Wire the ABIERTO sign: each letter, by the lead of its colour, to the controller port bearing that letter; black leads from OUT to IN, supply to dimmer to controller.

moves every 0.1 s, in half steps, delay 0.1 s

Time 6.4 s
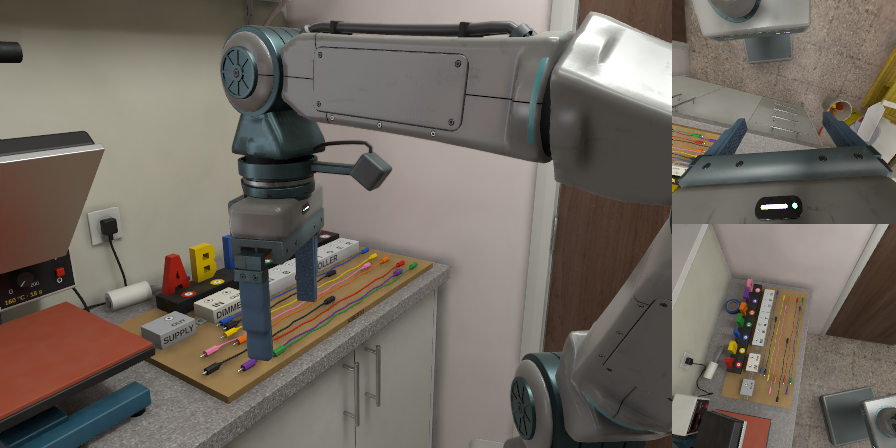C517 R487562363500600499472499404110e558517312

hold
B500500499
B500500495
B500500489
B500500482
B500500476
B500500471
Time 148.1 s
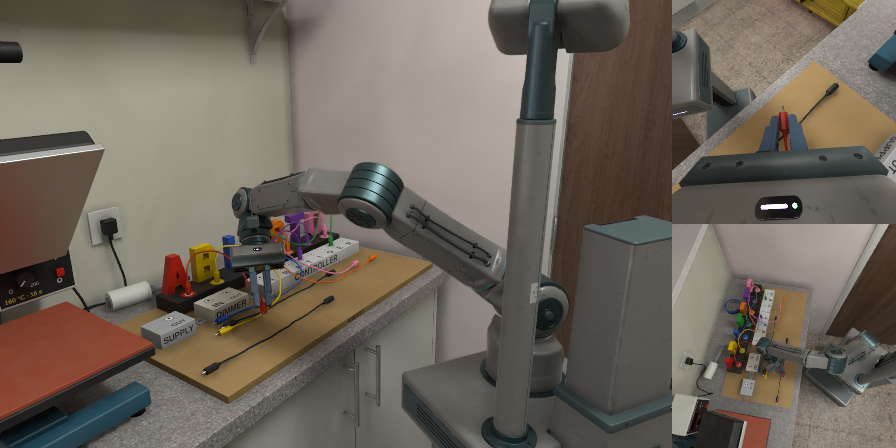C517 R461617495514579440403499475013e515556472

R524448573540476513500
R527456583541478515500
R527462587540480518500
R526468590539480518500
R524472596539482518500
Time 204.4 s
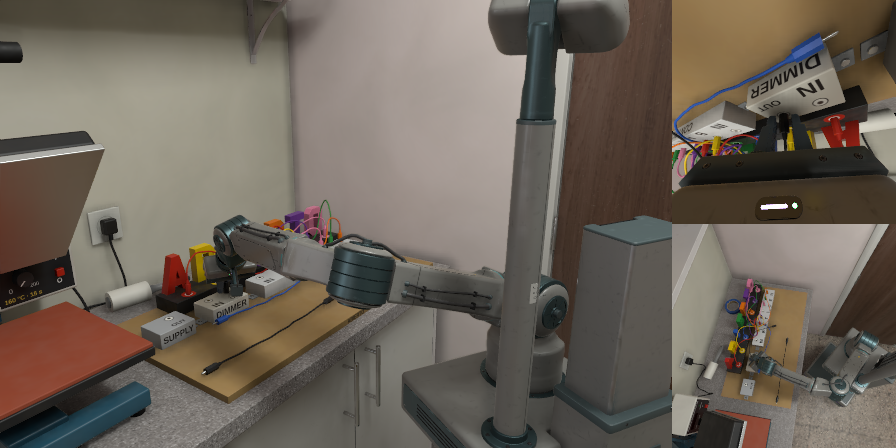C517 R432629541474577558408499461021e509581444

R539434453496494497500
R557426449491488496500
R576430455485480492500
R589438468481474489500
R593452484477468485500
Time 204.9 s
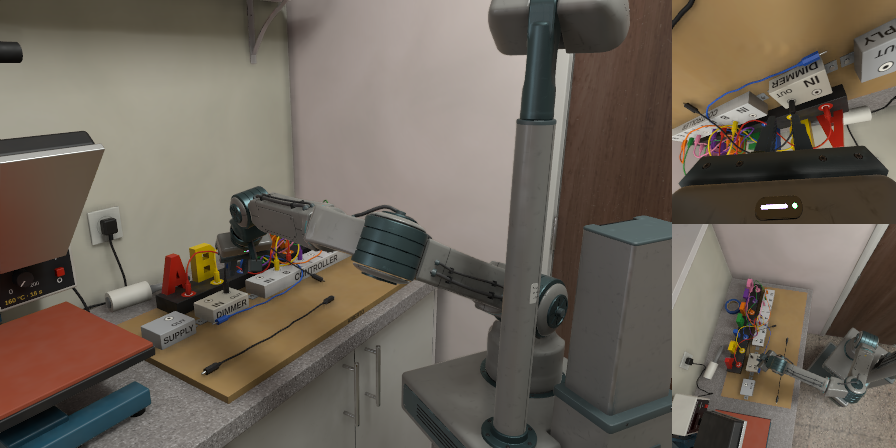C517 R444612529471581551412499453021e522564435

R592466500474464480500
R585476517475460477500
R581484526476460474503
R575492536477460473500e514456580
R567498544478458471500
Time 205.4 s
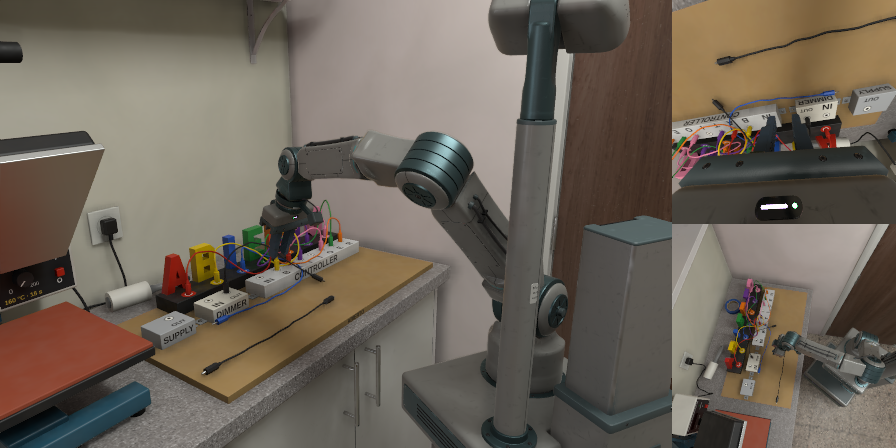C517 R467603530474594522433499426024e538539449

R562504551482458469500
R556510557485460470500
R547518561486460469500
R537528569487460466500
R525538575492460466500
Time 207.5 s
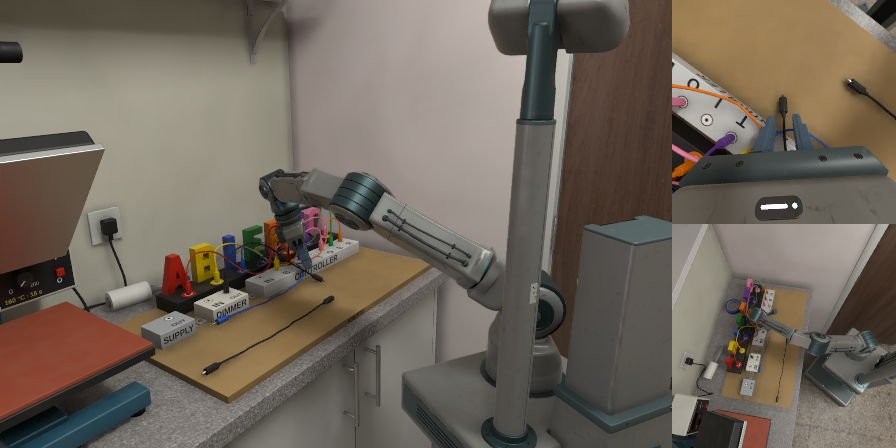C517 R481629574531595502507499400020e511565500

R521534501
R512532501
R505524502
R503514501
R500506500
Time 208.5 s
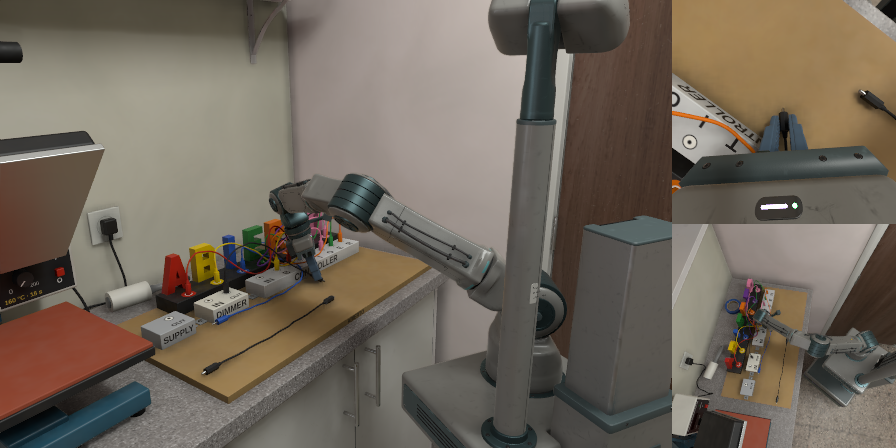C517 R486637575531595502507500400013e511566498

hold
hold
R504476498501502502500
R507448492500504504500
R515424477500508513500
R523414461498514523500
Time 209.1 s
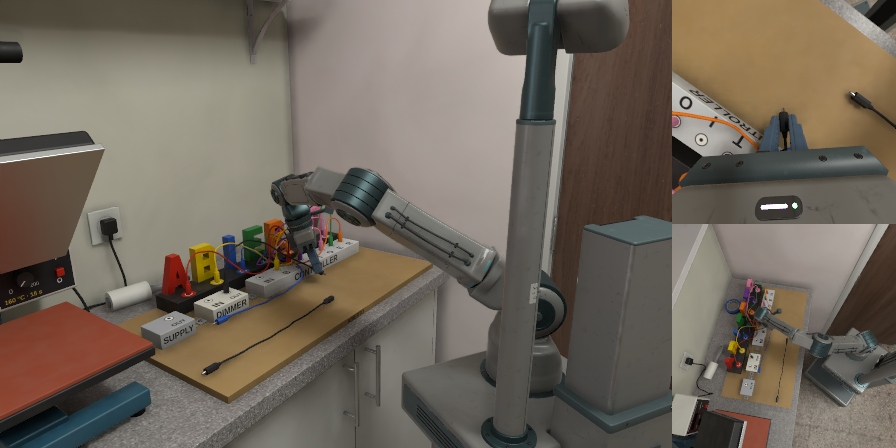C517 R486632574530595502506500400013e512563497

R522418446499518534500
R514432439501520542500
R495444437503520546500
R479450441504520547500e592420446
R462456452505518549500e590434456
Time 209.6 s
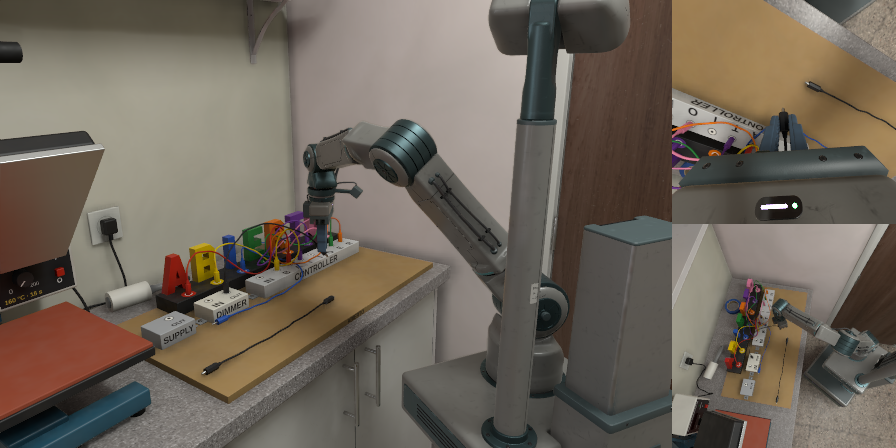C517 R489611559493600501488500401013e530539482

R449460461508516550500
R427464476509514549500
R411466496510512546500
R398476520511510539500
R395488540510508533500
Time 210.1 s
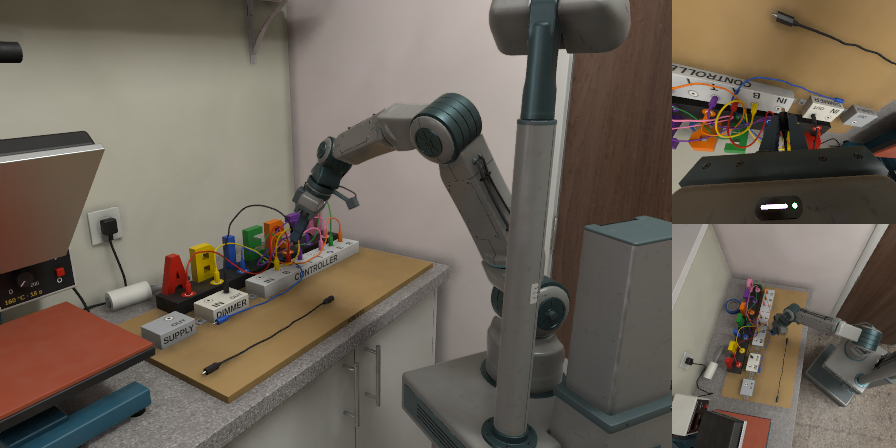C517 R473601552455589511475499403013e547528475

R399518549508504525500
R413546549506502520500
R442570536504500512500
R472582519501500506500
R490576507e467528510
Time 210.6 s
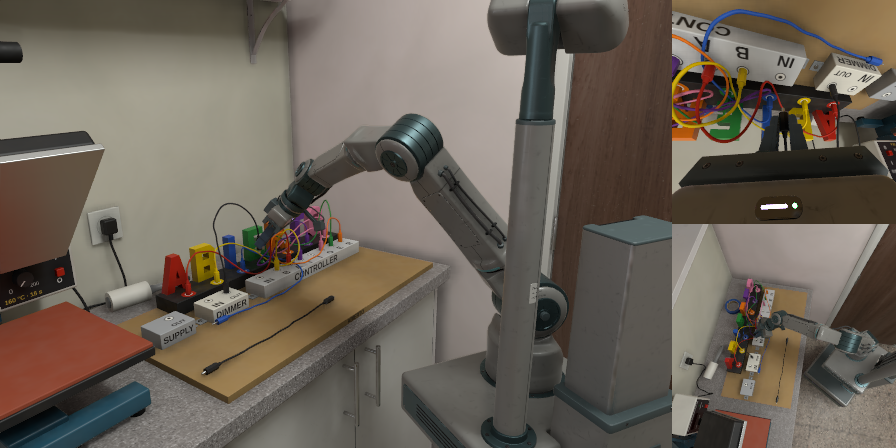C517 R449611563438576518471499404013e533537482

R497562504e468528498
R500544500502500499500
R502530499
hold
R501504502
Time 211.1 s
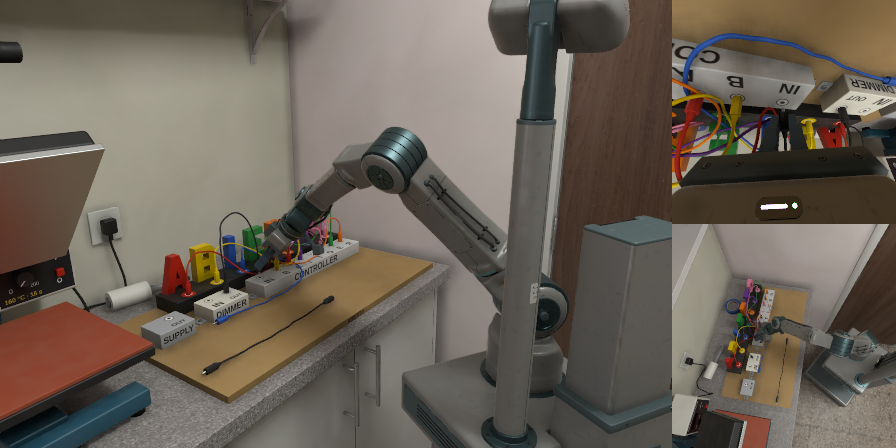C517 R449624563437576519470499405013e526542483

R500500500
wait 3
R500502500
R500506500
R500510500
R501512502
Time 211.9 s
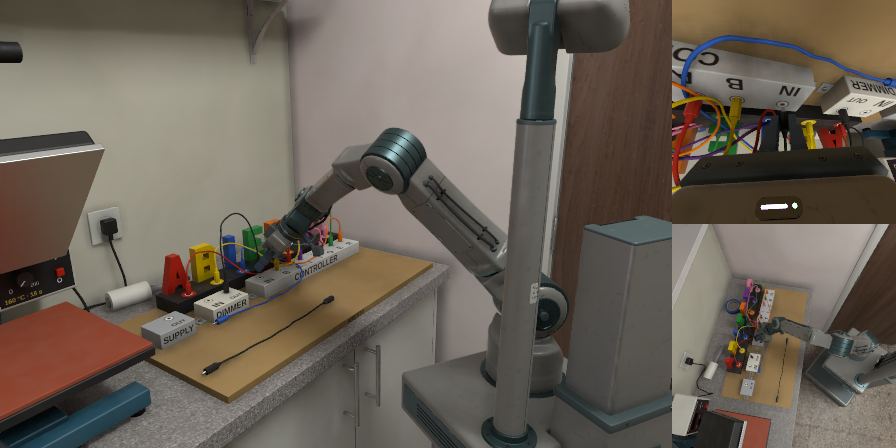C517 R448624563437576519470499404013e526543483

R503516501
R502520499499500498500
R502518499498500496500
hold
hold
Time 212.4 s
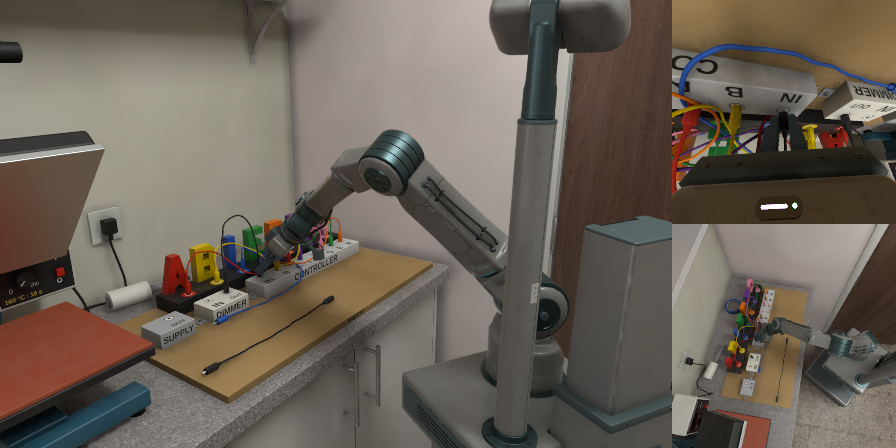C517 R449627563437576519470499405013e525544484

R499514498
R499516498499500498500e487514493
R499522498e481520489
R499528498497498495500e478522491
R499528498
R501526497499500494500
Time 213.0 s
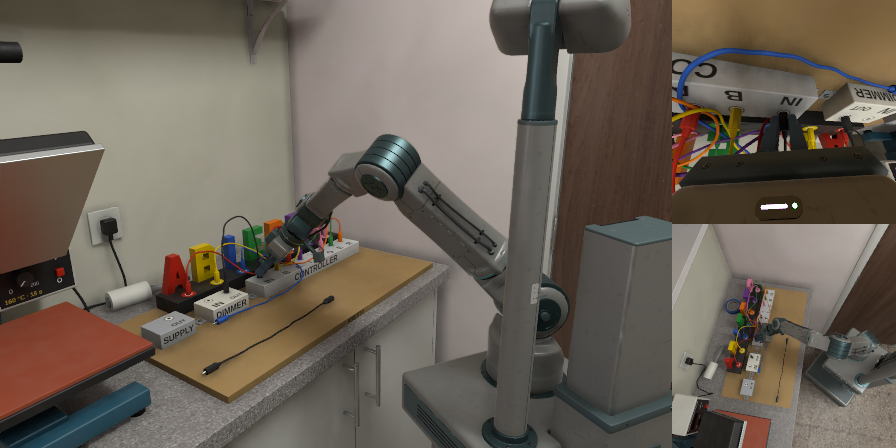C517 R449628563437575518471499404013e523546483

hold
R499524498
R499516498497500495500
R499506498498500496500
R499500498499500498500
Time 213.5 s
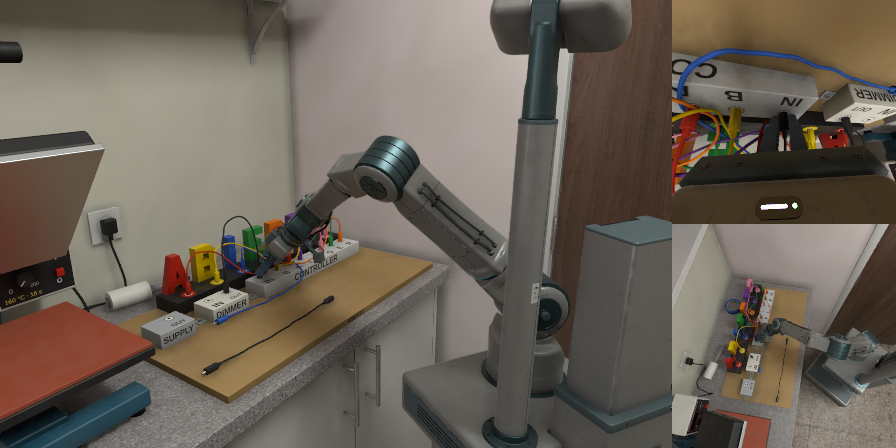C517 R449628563437575519470499405013e523546482

R499496498
hold
hold
R502500499
hold
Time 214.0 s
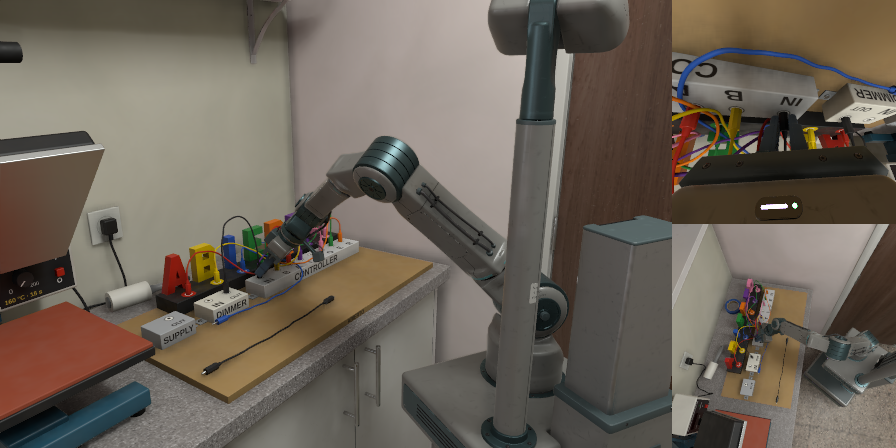C517 R449628563438576519470499405013e523546482

hold
hold
R500500500500500500510
R500500500500500500508
hold
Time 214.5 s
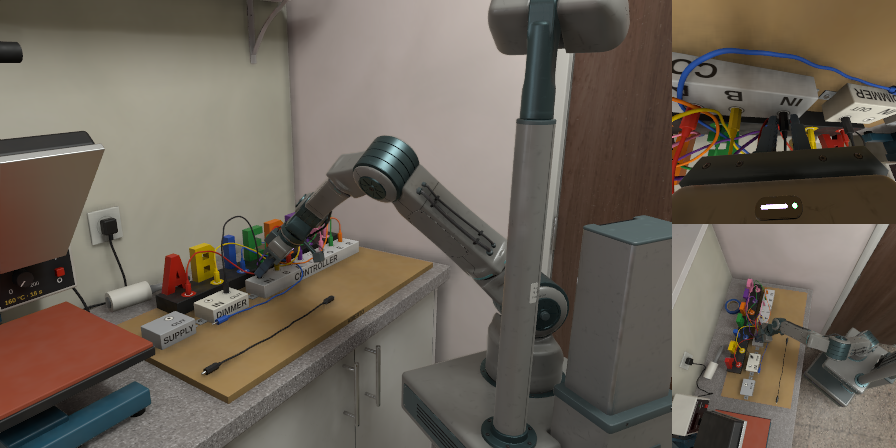C517 R449628563437575519470499405023e523546482

hold
R505492497
R517472494498498501500
R532452484
R547434474499500498500
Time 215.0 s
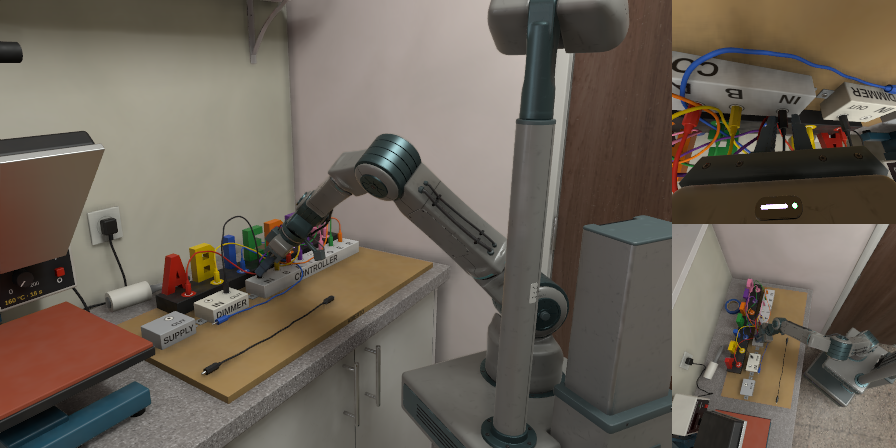C517 R450626563437575518471499404021e524544481

R552424458499504494500
R551422441497508490500
R537432423495512485500
R513450406493516481500
R488470396491518478504
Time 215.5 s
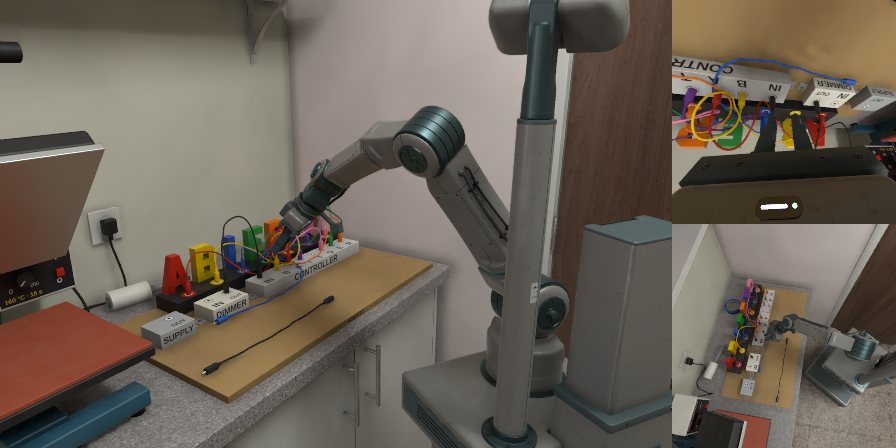C517 R461608552441579519467499406021e541532468

R469490395490520476500
R454510402487520475506
R442530413488520477500
R434550428489518479504
R431566448489516483500
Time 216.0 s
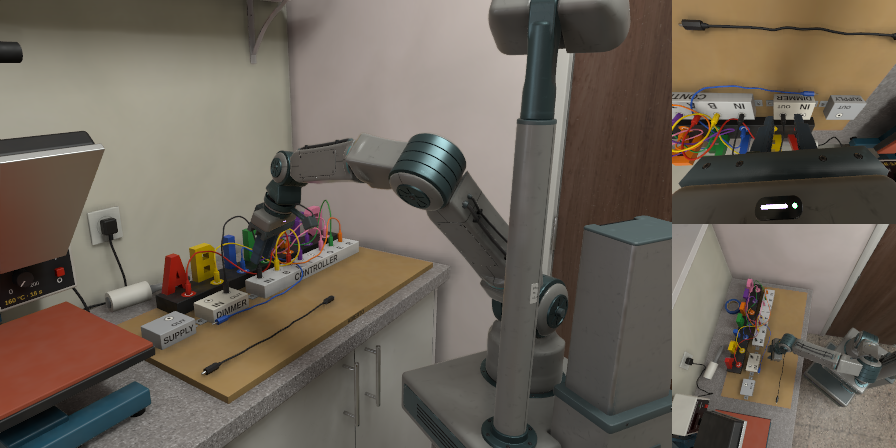C517 R453606523465592519450498414028e534543448

R435572470489512488503
R447568489494508492500
R461556498495504496500
R472540503497502499500
R482524505
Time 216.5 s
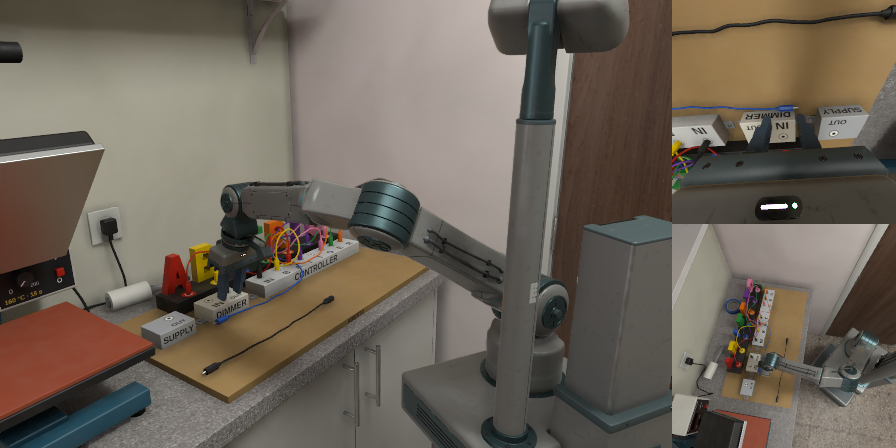C517 R438623515478596515441499419035e518560449

R495512503
R500502500500500500500
hold
hold
hold
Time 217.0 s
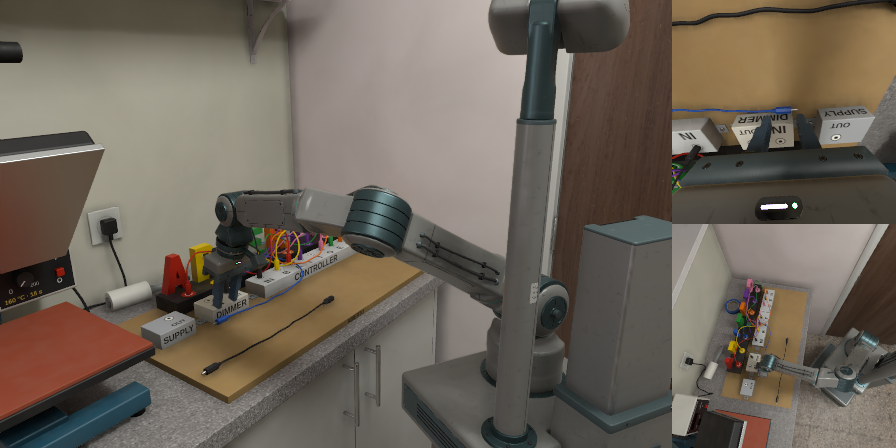C517 R436627516478596514440498420035e516562451

hold
R496516505500504500500
R491532509500506500500
R489544510500504500500
R491542509500502500500
R496534505
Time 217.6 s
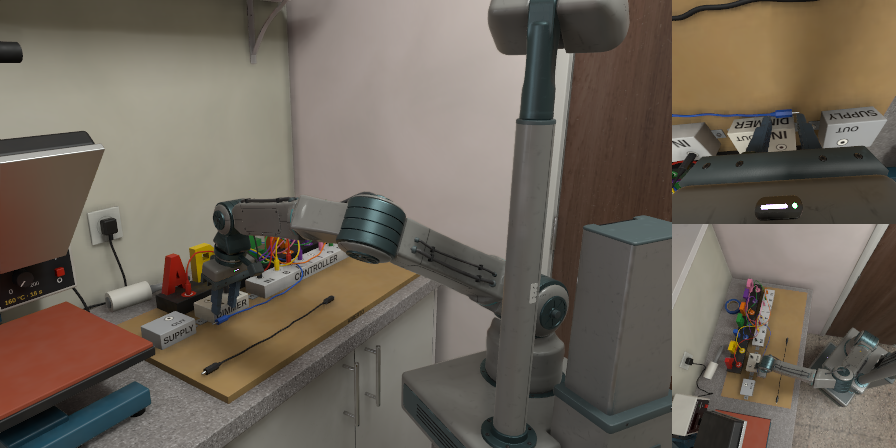C517 R434633517479596515438499422035e514565451

R497526504
R499514503
R500506500
R500504500500500500488
hold
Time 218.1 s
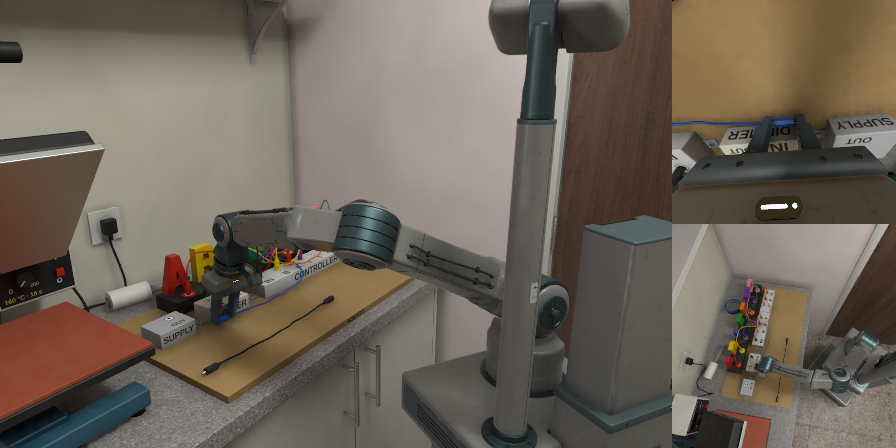C517 R433638518479596515438499422035e512568452

hold
R499506498
R499506498500500500495
hold
R499506498497500499500
